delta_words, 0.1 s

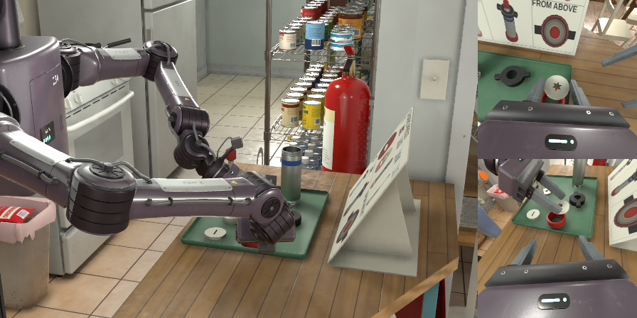R 48 637 1248, -5 56 83, 100 0 6, 85. L 50 636 1376, 76 64 -14, -18 0 -98, 50. Base. Camera 729, 0 35 94, 100 0 0

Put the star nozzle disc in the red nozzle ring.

R right 0 L left 12 down 16 away 11 cw 6 close 10 B500500500
